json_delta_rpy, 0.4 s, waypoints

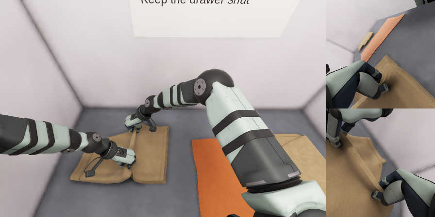R 563 -15 888, 0 1 -100, 28 96 1, 2, tips 13 26 104, 18 41 105, 4 40 106, -11 40 103. L 406 33 888, 0 -2 -100, 29 96 -2, 3, tips 12 -22 104, 17 -37 104, 4 -37 104, -11 -39 103. Base. Head -17 49. Camera 131 -23 1523, 63 -19 -75, -29 -96 0

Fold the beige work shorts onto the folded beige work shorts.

{"right": {"position": {"x": -0.1, "y": -0.1, "z": 31.7}, "rotation": {"roll": 0.0, "pitch": 0.1, "yaw": 0.1}, "grip": 0.00, "thumb": {"thumb_x": 6.0, "thumb_y": 41.8, "thumb_z": -24.2}, "index": {"index_x": -3.9, "index_y": -26.1, "index_z": -16.0}, "middle": {"middle_x": 1.0, "middle_y": -14.8, "middle_z": -8.8}, "ring": {"ring_x": 1.0, "ring_y": -2.0, "ring_z": -0.9}}, "left": {"position": {"x": -0.1, "y": -0.2, "z": 30.5}, "rotation": {"roll": 0.0, "pitch": 0.1, "yaw": 0.0}, "grip": 0.00, "thumb": {"thumb_x": 6.0, "thumb_y": -39.9, "thumb_z": -21.2}, "index": {"index_x": -3.1, "index_y": 20.9, "index_z": -13.9}, "middle": {"middle_x": 0.7, "middle_y": 11.4, "middle_z": -7.2}, "ring": {"ring_x": 0.4, "ring_y": 0.5, "ring_z": -1.1}}, "base": {"forward": 0.1, "left": 0.2, "turn_left": 0.0}, "head": {"pan": -0.1, "tilt": 0.0}}
